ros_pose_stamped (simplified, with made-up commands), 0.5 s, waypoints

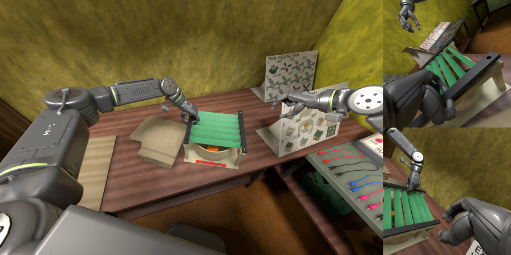R 557 -196 1090, 13 31 -94, 68 66 31, 25, tips 13 20 104, 20 58 105, 6 58 105, -9 34 55, -18 33 50. L 557 133 947, 0 -1 -100, -10 100 -1, 8, tips 15 -24 91, 15 -52 91, 5 -37 55, -9 -36 48, -18 -35 44. Base. Head 14 49. Camera 130 19 1416, 64 16 -75, 25 -97 0
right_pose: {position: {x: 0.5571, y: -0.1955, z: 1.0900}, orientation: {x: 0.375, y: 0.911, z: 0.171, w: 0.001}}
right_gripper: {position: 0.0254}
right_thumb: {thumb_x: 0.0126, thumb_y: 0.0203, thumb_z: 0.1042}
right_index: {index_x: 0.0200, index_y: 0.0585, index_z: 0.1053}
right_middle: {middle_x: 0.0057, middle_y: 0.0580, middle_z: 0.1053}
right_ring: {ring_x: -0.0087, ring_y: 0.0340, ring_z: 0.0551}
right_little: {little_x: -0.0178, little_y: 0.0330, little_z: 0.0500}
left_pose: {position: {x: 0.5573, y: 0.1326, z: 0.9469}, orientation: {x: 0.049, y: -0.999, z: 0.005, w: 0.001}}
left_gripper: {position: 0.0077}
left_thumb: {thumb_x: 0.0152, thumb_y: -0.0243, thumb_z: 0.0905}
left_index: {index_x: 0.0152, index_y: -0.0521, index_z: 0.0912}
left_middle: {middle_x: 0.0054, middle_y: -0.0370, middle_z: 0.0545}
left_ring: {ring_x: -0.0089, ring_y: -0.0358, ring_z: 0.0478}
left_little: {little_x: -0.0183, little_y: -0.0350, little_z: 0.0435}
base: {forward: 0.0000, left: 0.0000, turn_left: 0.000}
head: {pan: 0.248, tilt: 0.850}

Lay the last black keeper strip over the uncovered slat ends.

right_pose: {position: {x: 0.5570, y: -0.1954, z: 1.0903}, orientation: {x: 0.375, y: 0.911, z: 0.171, w: 0.002}}
right_gripper: {position: 0.0257}
right_middle: {middle_x: 0.0057, middle_y: 0.0580, middle_z: 0.1054}
right_ring: {ring_x: -0.0088, ring_y: 0.0342, ring_z: 0.0546}
right_little: {little_x: -0.0183, little_y: 0.0331, little_z: 0.0494}
left_pose: {position: {x: 0.5574, y: 0.1322, z: 0.9406}, orientation: {x: 0.049, y: -0.999, z: 0.004, w: 0.000}}
left_gripper: {position: 0.0000}
left_thumb: {thumb_x: 0.0154, thumb_y: -0.0274, thumb_z: 0.0887}
left_index: {index_x: 0.0158, index_y: -0.0482, index_z: 0.0895}
left_middle: {middle_x: 0.0054, middle_y: -0.0371, middle_z: 0.0544}
left_ring: {ring_x: -0.0090, ring_y: -0.0359, ring_z: 0.0477}
left_little: {little_x: -0.0180, little_y: -0.0350, little_z: 0.0434}
base: {forward: 0.0000, left: -0.0002, turn_left: 0.000}
head: {pan: 0.246, tilt: 0.849}
